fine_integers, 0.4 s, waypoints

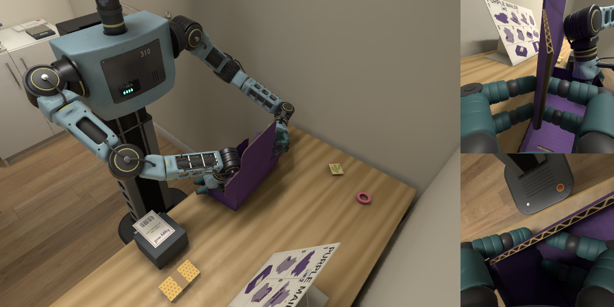R 341 44 8, -41 -11 -90, 37 89 -28, 12, tips 19 -13 112, 19 16 106, -19 11 105, -19 -13 106. L 452 271 129, 40 -91 -4, -91 -40 12, 0, tips 19 7 108, 19 -6 108, -19 -8 108, -19 4 107. Base. Camera 864 -390 865, -49 52 -70, 73 68 0
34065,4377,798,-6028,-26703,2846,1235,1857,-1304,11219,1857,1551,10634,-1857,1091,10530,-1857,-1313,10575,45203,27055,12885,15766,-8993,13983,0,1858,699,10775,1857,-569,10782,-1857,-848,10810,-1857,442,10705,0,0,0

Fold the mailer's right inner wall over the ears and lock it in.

33988,1148,799,-6414,-26373,2729,38,1857,276,9885,1857,-21,9686,-1857,183,9820,-1857,-102,9816,45946,23263,12780,15544,-9128,13650,0,1858,-309,9880,1857,524,10152,-1857,653,9609,-1857,-657,9504,9,7,1
